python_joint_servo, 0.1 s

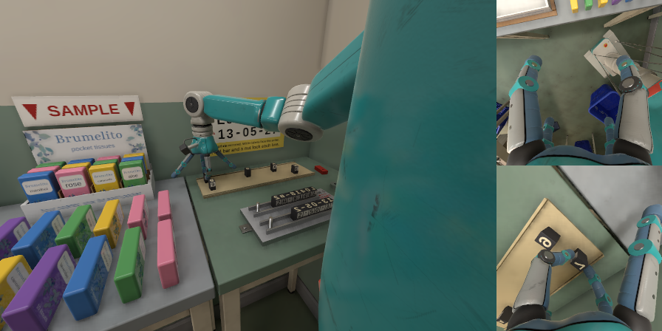R joints 39 50 -21 66 56 -96 41, 515 -484 35, 0 0 -100, 81 -58 0, 23, tips 0 -19 123, 96 0 108, 0 18 124, -94 0 111. L joints 89 55 -49 111 -71 110 -10, 378 179 345, 0 0 -100, 0 -100 0, 126, tips 0 73 123, 73 0 123, 0 -73 123, -73 0 123. Torso joints 502. Base. Head -60 22. Camera 123 -80 284, 47 -80 -37, -86 -50 0
right.servo_j([0.684, 0.866, -0.368, 1.151, 0.975, -1.672, 0.721])
right.gripper.move(0.023)
right.move_thumb(0.000, -0.019, 0.123)
right.move_index(0.096, 0.000, 0.108)
right.move_middle(0.000, 0.018, 0.124)
right.move_ring(-0.094, 0.000, 0.111)
left.servo_j([1.554, 0.955, -0.861, 1.938, -1.241, 1.925, -0.171])
left.gripper.move(0.126)
left.move_thumb(0.000, 0.073, 0.123)
left.move_index(0.073, 0.000, 0.123)
left.move_middle(0.000, -0.073, 0.123)
left.move_ring(-0.073, 0.000, 0.123)
torso.move(0.502)
base.move(0.000, 0.000, 0.000)
head.move(-1.041, 0.381)

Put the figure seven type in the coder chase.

right.gripper.move(0.011)
right.move_thumb(0.000, -0.012, 0.120)
right.move_index(0.095, 0.000, 0.109)
right.move_middle(0.000, 0.008, 0.119)
right.move_ring(-0.095, 0.000, 0.110)
